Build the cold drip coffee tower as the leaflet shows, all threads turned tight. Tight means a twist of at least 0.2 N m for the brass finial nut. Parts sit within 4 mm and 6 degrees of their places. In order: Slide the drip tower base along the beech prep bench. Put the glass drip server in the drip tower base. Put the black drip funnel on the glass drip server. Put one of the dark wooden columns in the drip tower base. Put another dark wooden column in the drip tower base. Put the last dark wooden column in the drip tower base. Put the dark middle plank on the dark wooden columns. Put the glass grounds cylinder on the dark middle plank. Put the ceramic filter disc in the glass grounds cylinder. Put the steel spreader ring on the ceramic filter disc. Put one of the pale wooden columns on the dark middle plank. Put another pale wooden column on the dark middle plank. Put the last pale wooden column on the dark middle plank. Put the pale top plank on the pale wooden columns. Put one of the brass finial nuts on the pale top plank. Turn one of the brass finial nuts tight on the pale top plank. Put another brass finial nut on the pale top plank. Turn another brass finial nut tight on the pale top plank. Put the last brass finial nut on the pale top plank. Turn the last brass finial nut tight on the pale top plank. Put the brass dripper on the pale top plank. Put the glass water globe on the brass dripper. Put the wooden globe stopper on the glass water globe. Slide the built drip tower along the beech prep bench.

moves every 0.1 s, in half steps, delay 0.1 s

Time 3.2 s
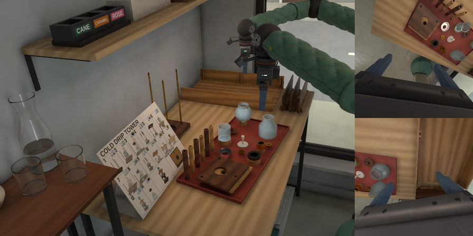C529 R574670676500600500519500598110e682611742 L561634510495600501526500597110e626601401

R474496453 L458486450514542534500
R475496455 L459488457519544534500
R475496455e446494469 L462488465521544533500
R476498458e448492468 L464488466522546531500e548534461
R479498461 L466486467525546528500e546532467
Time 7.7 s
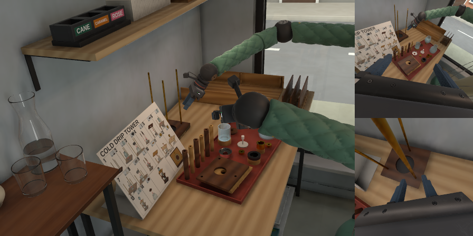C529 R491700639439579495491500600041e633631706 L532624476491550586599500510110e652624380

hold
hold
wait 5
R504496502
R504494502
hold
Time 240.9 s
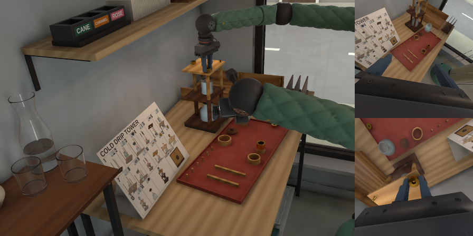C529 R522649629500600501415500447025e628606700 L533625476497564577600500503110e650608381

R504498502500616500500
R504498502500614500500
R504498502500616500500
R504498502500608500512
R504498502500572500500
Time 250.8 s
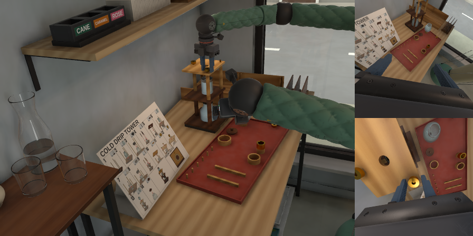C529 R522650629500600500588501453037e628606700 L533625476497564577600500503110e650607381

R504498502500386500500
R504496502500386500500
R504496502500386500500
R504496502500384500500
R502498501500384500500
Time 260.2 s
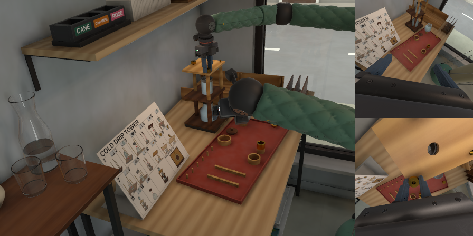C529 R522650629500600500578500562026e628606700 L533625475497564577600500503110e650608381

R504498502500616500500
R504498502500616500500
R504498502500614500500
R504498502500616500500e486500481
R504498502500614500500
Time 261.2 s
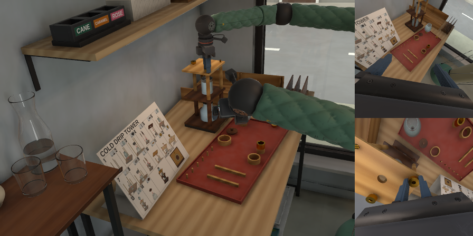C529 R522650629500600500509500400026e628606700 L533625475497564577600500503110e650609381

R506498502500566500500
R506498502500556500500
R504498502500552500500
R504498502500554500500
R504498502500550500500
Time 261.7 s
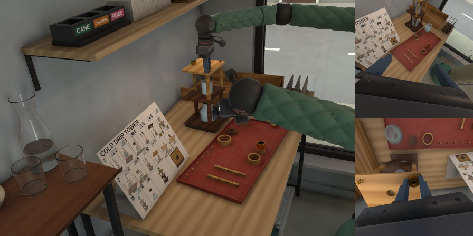C529 R522650629500600500457500410026e628606700 L533625476497564577600500503110e650609381

R506498502500536500500
R504498502500496500500
hold
hold
hold
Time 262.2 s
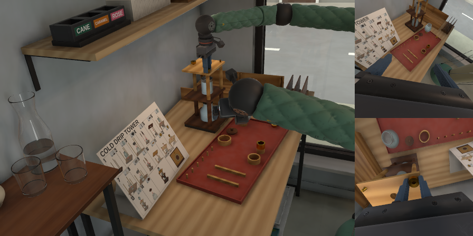C529 R522650629500600500451500413025e628606700 L533625476497564577600500503110e650609381

hold
R504498502500498500515
hold
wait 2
R503494503
R501478503
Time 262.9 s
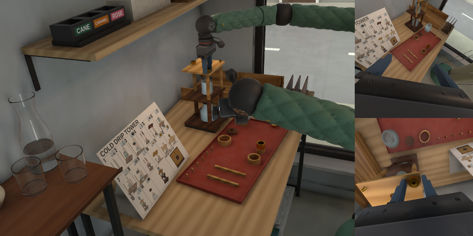C529 R522650629500600500452500413040e628607700 L533625476497564577600500503110e650609381

R504458502
R512456498500498500500
R524468495500494500500
R546494489500486500500
R569518485499476502505
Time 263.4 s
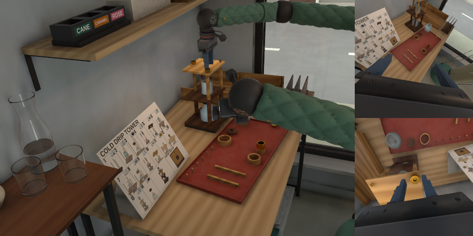C529 R525643628500600500454501411040e629603700 L533625475497564577600500503110e650609381

R586542481500466500500
R592552482498460499500
R595564480498456499500
R591566483498452499500
R590572485501448498500
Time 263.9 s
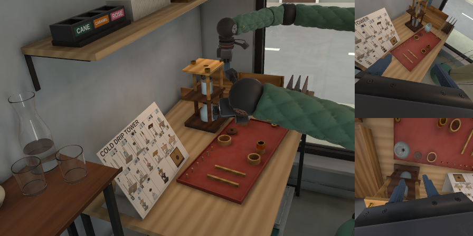C529 R549658623499600500491500400045e639612713 L533625476497564577600500503110e650609381

R586576490501446498500
R584580496498446499500e527538524
R580580500498448499500
R579584502498446499500
R576586505500448500500
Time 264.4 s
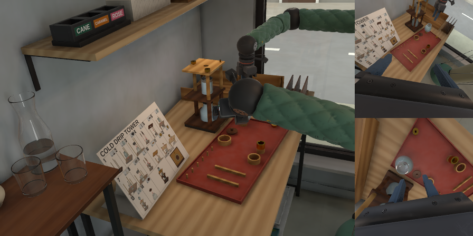C529 R568677621500600500534500406045e647619720 L533625475497564577600500503110e649609381

R574588509500450500500
R572588508500452500500
R575588507498454499500e528536516
R576586505501458498500
R575580503500466500500
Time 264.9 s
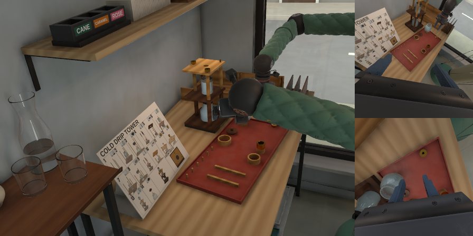C529 R589703623500600500573500432045e658630728 L533625476497564577600500503110e649609381

R572576499500474500500
R559558498498486499500
R545540497
R524518499500500500500
R509506499
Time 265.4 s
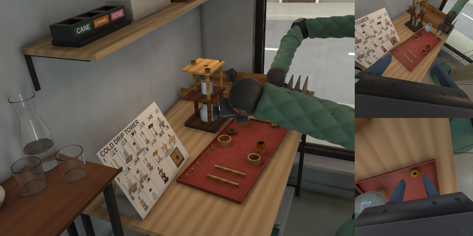C529 R602717622500600500581500442045e664637730 L533625476497564577600500503110e649609381

R502498501
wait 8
R502498501
hold
hold
hold
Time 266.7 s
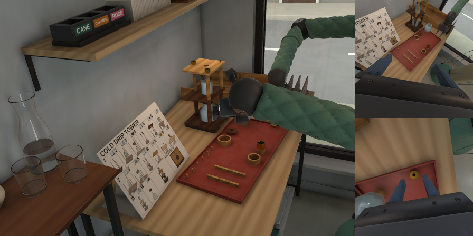C529 R602717622500600500581500442045e663637730 L533625475497564577600500503110e649609381

R502512501e493502491 Le486490507
R502528501e492508488
R502540501
R504546502
R501534503
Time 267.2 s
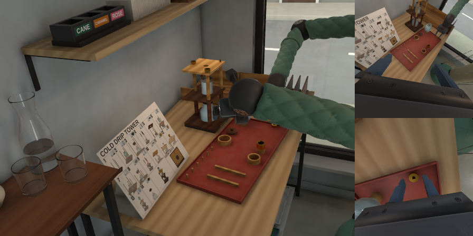C529 R602723622500600500581500442045e663639729 L533625475497564577600500503110e649607381

R504526502
R502512501
R502502501
hold
R502498501499500502470
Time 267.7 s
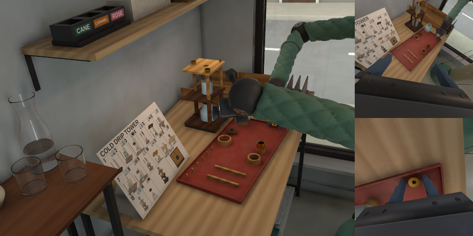C529 R602728622500600500581500442045e663642728 L533625476497564577600500503110e649607381

hold
hold
hold
hold
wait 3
R503480503
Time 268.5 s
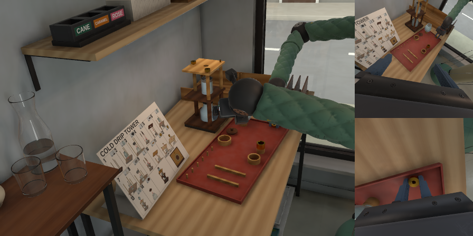C529 R602728622500600500581500442026e664642728 L533625475497564577600500503110e649607381

R500462504500498500500
R490448509500490500500
R481440516500478500500
R469424524500466500500
R459410531500456500500e489442506
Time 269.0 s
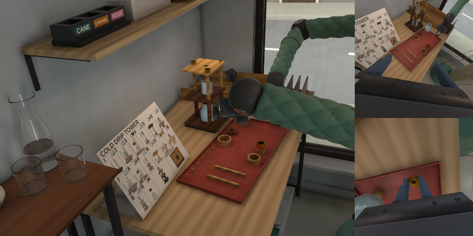C529 R600719623500600500585500448026e664637730 L533625475497564577600500503110e649607381

R454404533501446498500
R453404535501442498500
R454408533500440500500
R456412534500440500500
R456416534500440500500
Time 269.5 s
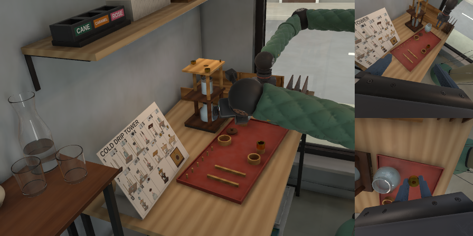C529 R588696631500600500600500493026e663623732 L533625475497564577600500503110e649608381

R457422532500442500500
R454422533500440500500e482460491
R452422532500440500500
R452422532500440500500
R452424532500440500500
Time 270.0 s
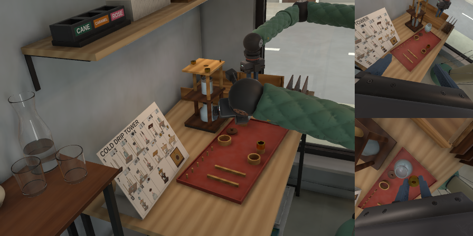C529 R574673640501600500587499550026e661610732 L533625475497564577600500503110e649608381

R449428535502440501500
R444426537499440502500
R439424538499440502500
R434426540500440500500e464468472
R429428542502442501500
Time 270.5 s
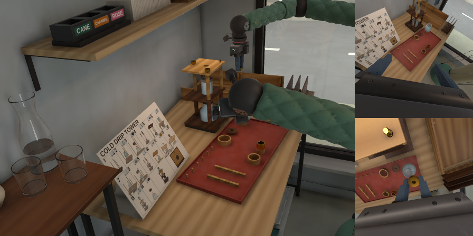C529 R561657648500600500553500585026e659605730 L533625476497564577600500503110e649608381

R427432541502448501500
R434450540500458500500
R445466534499470502500
R469494522501482503500
R487510512
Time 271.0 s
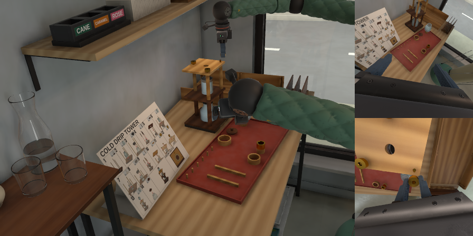C529 R542642658501600500514500599026e651599724 L533625475497564577600500503110e650608381

R498512506500496500500
hold
hold
hold
hold
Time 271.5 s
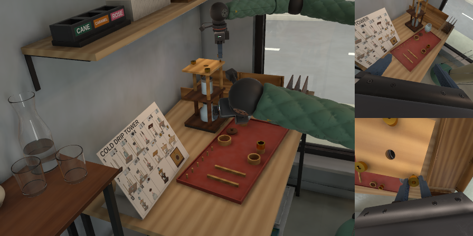C529 R540644659500600500510500600026e650600723 L533625475497564577600500503110e650608381

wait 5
R504496502
hold
hold
R504506502
R504514500
R504516500
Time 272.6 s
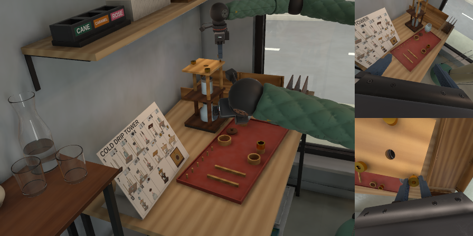C529 R541646659501600500510500600026e651600723 L533625475497564577600500503110e650608381

R502512501
R501508503
R504508502
R504504502
hold
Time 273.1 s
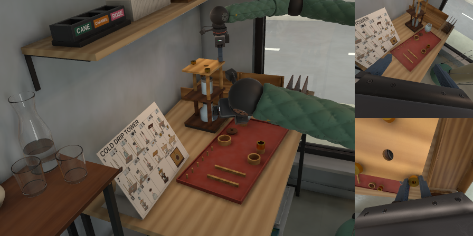C529 R540649659500600500510500600026e651601723 L533625476497564577600500503110e650608381

hold
R504498502500546500500
R504498502500590500500e486498488
R504498502500612500500
R504498502500614500500
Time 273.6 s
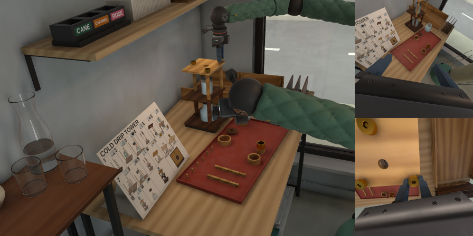C529 R540649659500600500558500582026e651601723 L533625475497564577600500503110e650608381

R504498502500610500500
R504498502500612500500
R504498502500612500500e486496488
R506498502500612500500
R506498502500614500500
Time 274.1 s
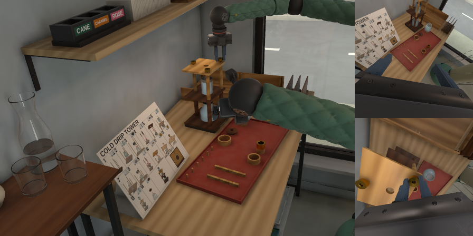C529 R540649659500600500600500495026e651600723 L533625476497564577600500503110e650608381

R506498502500614500500
R506498502500614500500
R506498502500612500500
R507498503501612498500e486496488
R508498501501614498500
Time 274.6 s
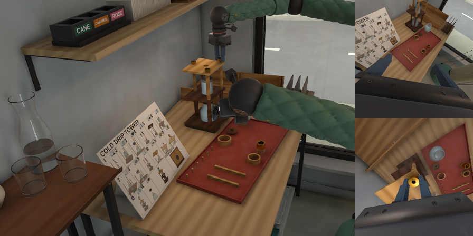C529 R540649659500600500549500413026e651599723 L533625476497564577600500503110e650608381

R508498501501614498500
R508498501501612498500
R508498501500612500500
R508498501500612500500e484498487
R508498501499614497500e486498488
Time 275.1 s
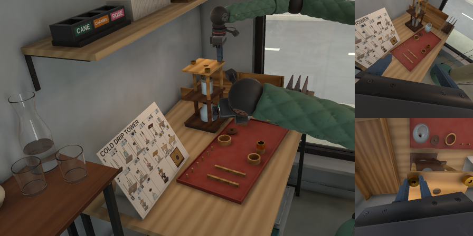C529 R540649660499600500451500413026e651598724 L533625476497564577600500503110e650608381

R507498499499614497500e486500488
R507498499498614499500
R507498499498614499500
R507498499498614499500e486500488
R507498499498612499500
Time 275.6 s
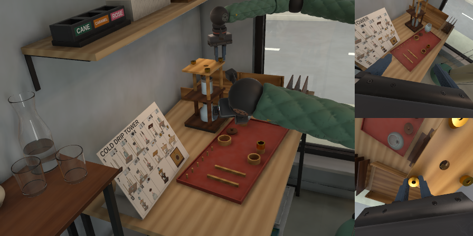C529 R540649660499600500400499497026e651597723 L533625476497564577600500503110e650607381

R507498499498610499500
R505498498498610499512
R504498500498586499500e486500488
R504498500498540499500
hold
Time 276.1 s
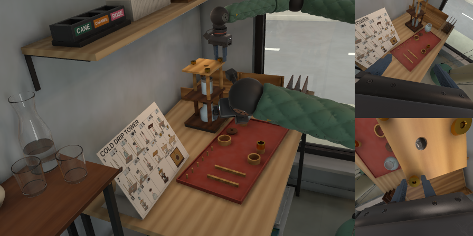C529 R540649659500600500426500567038e651596723 L533625475497564577600500503110e650607381

R502498501500500500500
hold
hold
hold
hold
R504496502500454500500
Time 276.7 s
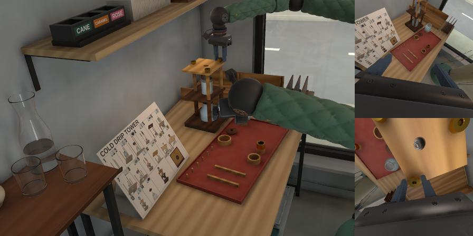C529 R540649659500600500427500568038e651595723 L533625476497564577600500503110e650607381

R504498502500410500500
R504498502500390500500
R503500503500388500500e487510490
R503498503500386500500
R504496502500388500500
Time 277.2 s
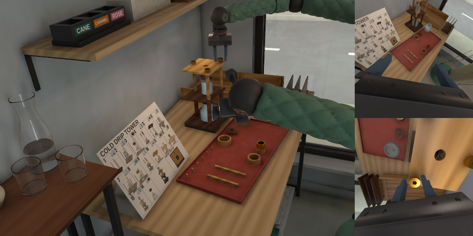C529 R540649659500600500400500503038e651597723 L533625475497564577600500503110e650607381

R504496502500386500500
R502496501500386500500e486506488
R502498501500388500500
R504498502500388500500
R503498503498388499500
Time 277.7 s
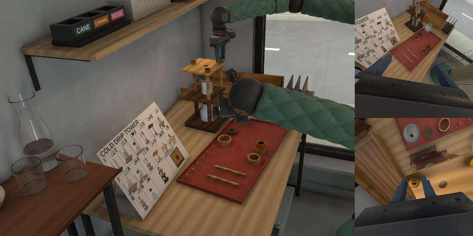C529 R540649659500600500453501412038e651598723 L533625475497564577600500503110e650607381

R503498503498386499500
R504498502499386502500e489506491
R504498502499388502500
R504496502500388500500
R502498501500388500500
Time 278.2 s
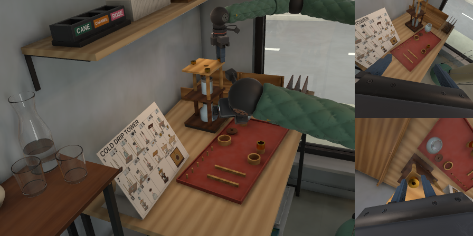C529 R541649659500600500551500414038e651599723 L533625476497564577600500503110e650607381

R502498501500386500500
R503498503500386500500e484502487
R504496502500386500500
R504496502500390500500
R504498502500388500500
